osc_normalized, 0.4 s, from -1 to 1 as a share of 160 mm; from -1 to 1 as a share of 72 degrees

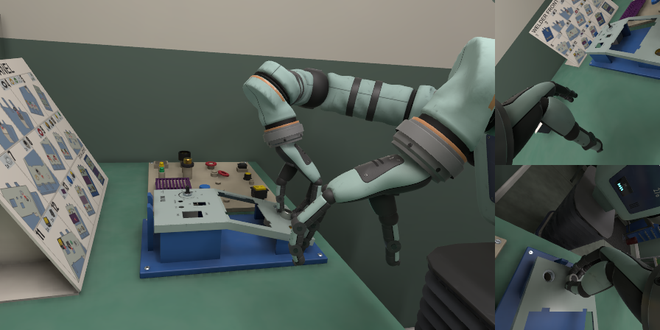R 499 -107 44, 28 3 -96, -89 38 -25, 12, tips 13 27 104, 20 50 105, 5 53 105. L 504 133 103, 0 0 -100, -99 15 0, 81, tips 13 10 103, 17 -88 105, 3 -88 105. Base. Camera 661 447 294, -15 -94 -29, -99 13 7

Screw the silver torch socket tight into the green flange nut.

[-0.007, 0.000, -0.004, 0.157, 0.014, -0.536, 1.00, 0.000, 0.000, 0.000, 0.000, 0.000, 0.000, 0.000, 0.000, 0.000, -0.001, -0.001, 0.000, 0.000, 0.000, 0.000, -1.00, 0.000, 0.000, 0.000, 0.000, 0.000, 0.000, 0.000, 0.000, 0.000, 0.000, 0.000, 0.000]
